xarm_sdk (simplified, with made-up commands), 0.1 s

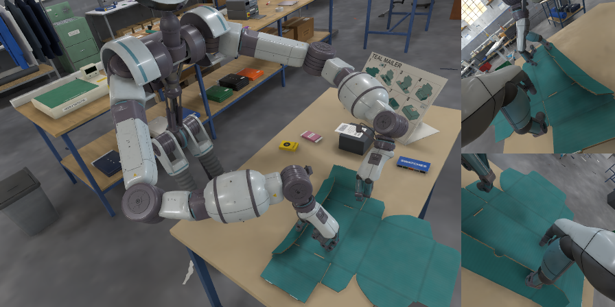R 741 -129 839, -31 0 -95, 95 8 -31, 59, tips 23 4 154, 21 111 155, 8 54 86. L 794 122 857, 1 -6 -100, -10 99 -6, 32, tips 23 -22 138, 24 -94 139, 9 -54 93. Base. Camera 1049 -662 1673, -61 52 -60, 73 67 -17
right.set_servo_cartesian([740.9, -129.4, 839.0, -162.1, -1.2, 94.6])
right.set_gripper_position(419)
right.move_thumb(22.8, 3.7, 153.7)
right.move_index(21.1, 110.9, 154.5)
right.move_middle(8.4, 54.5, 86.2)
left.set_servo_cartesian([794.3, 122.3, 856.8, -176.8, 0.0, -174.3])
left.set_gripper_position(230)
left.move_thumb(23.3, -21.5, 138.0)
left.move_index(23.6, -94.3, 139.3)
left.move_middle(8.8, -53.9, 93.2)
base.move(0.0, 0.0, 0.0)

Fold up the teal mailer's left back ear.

right.set_servo_cartesian([736.1, -132.3, 821.6, -159.5, -0.7, 94.5])
right.set_gripper_position(311)
right.move_thumb(22.5, 9.9, 154.1)
right.move_index(21.8, 106.8, 155.1)
right.move_middle(8.4, 54.5, 84.3)
left.set_servo_cartesian([805.9, 143.2, 830.0, -176.8, -0.3, -174.6])
left.set_gripper_position(196)
left.move_thumb(23.8, -24.4, 135.2)
left.move_index(24.1, -91.3, 136.3)
left.move_middle(8.8, -53.9, 93.3)
base.move(0.2, 0.1, 0.0)
